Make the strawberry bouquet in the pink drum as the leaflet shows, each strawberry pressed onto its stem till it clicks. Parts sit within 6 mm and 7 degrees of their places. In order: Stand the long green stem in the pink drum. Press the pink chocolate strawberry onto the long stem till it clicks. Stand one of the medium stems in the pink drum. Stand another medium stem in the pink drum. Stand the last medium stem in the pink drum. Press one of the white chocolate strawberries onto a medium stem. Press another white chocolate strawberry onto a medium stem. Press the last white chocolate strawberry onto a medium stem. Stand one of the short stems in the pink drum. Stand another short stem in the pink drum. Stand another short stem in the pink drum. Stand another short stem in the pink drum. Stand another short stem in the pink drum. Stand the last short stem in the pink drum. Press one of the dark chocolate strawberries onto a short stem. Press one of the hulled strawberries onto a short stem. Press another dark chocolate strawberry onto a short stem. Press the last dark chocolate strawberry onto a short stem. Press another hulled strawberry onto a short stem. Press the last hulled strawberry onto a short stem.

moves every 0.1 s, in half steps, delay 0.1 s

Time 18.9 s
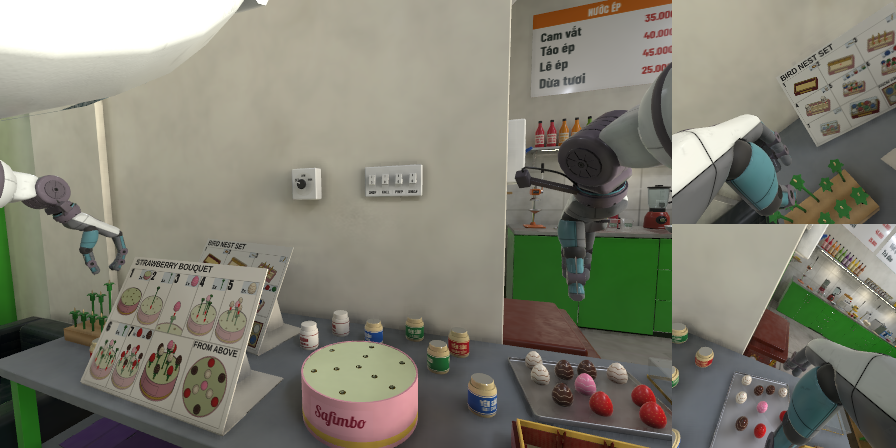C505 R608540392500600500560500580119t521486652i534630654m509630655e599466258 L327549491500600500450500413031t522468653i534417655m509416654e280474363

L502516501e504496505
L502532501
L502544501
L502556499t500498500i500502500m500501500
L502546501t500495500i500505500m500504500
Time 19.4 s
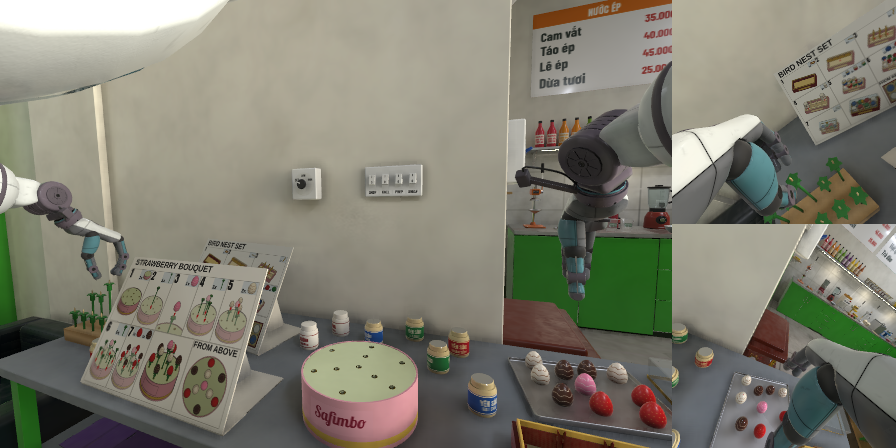C505 R608540392500600500560500580119t521486652i534630654m509630655e599466258 L328555491500600500451500413031t522468653i534416655m509416654e281475364

L500532500i500505500
L498520501t500496500i500506500m500504500
L500510500t500496500i500506500m500504500
Li500506500m500504500
Lt499496500i500506500m500504500
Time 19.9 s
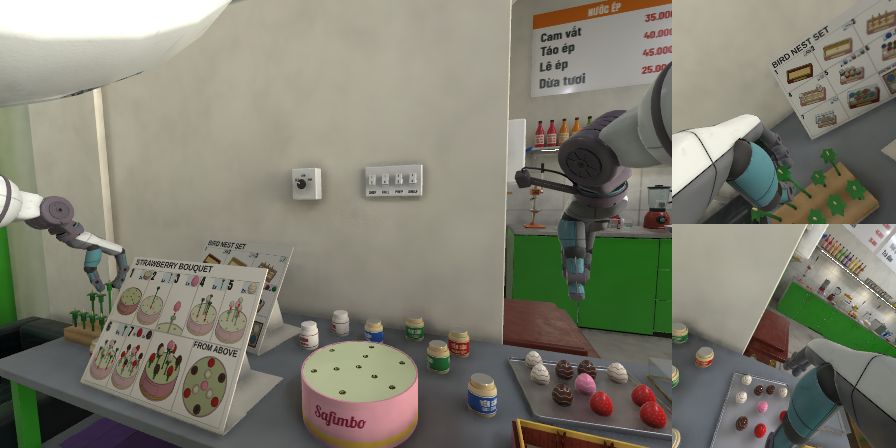C505 R608540392500600500560500580119t521486652i534630654m509630655e599466258 L328563491500600500451500413019t522462653i534424655m509421654e282477365

Lt499496500i500506500m500504500
Lt500496500i500506500m500504500
Lt500496500i500506499m500504500
Lt500501500i500505499m500505500
Lm500502500
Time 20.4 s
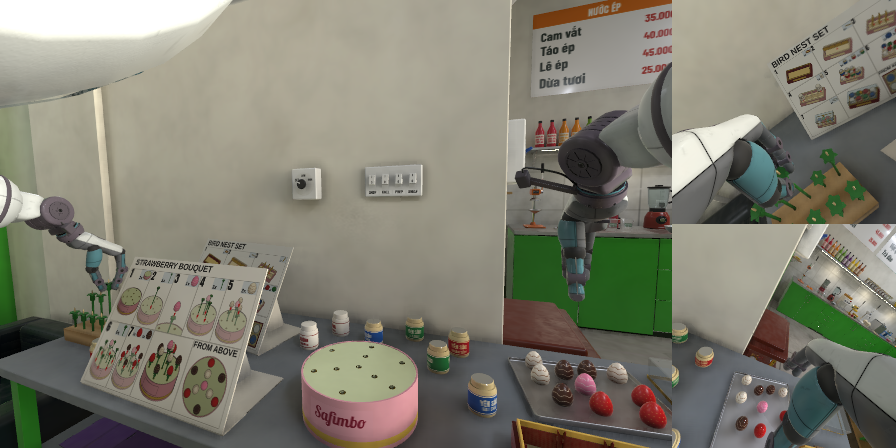C505 R608540392500600500560500580119t521486652i534630654m509630655e599466258 L328563491500600500451500413007t521457653i534432655m509427654e282477365

Lt501493498i499503499m500502499
Lt502484495i498504498m500503497
Lt502479494i498506498m500506497
L500498500t501483495m500507497
L500486500t501486496i499507498
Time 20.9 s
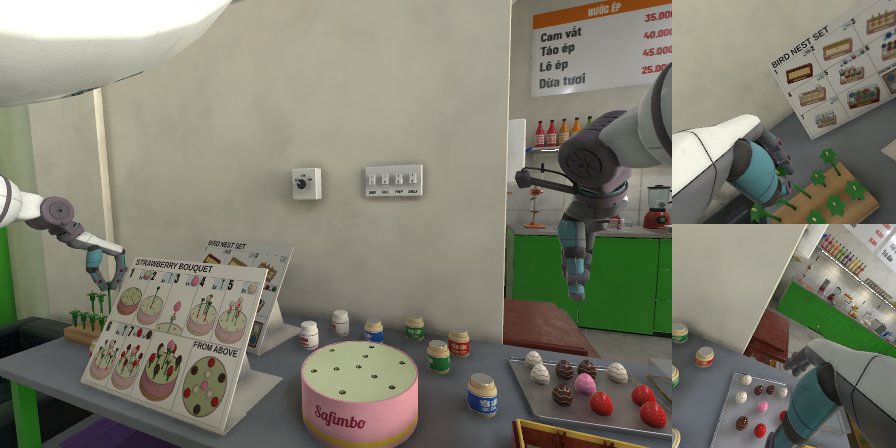C505 R608540392500600500560500580119t521486652i534630654m509630655e599466258 L328563491500600500451500413002t522454652i533435654m509428654e282477365

L499468498i498508497
L499450498t500492498i499505498m499506498
L499438498t500492497
L500428500
L500422500t500491497m500507497
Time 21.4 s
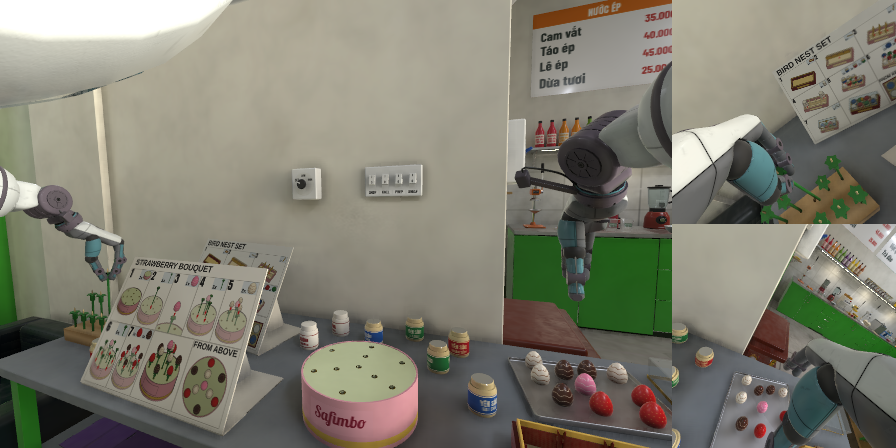C505 R608540392500600500560500580119t521486652i534630654m509630655e599466258 L328553491500600501451501413001t522453653i533436654m509428654e281474364

L502410499
L502398499
L509392495t500490497
L522396489t499491497
L545406477t499490497m499508497
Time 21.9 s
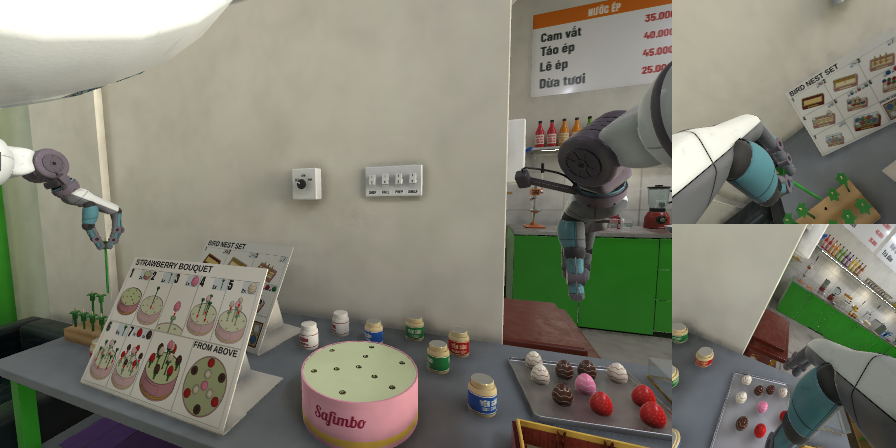C505 R608540392500600500560500580119t521486652i534630654m509630655e599466258 L328529491500600501451501413001t522453652i533437654m509428654e279470361

L567418466t500488497i499504499
L587434456t500487496m499509496
L598450451t500486495i499505498m500510495
L609466446499500498500t500486495i499506498
L615474444
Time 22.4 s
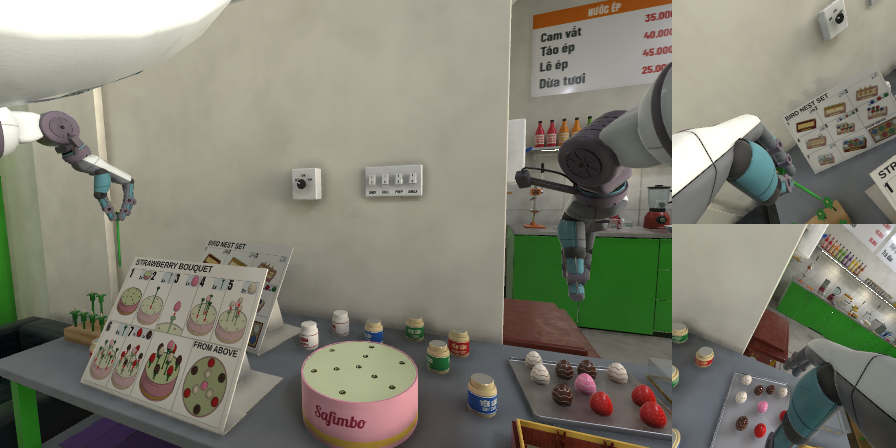C505 R608540392500600500560500580119t521486652i534630654m509630655e599466258 L347509481500600501451500413000t522453652i534437654m509428654e278468360

L616482441e509496516
L616486441
L622486438
L622486438
L618488441t499486495i498503498m499511495
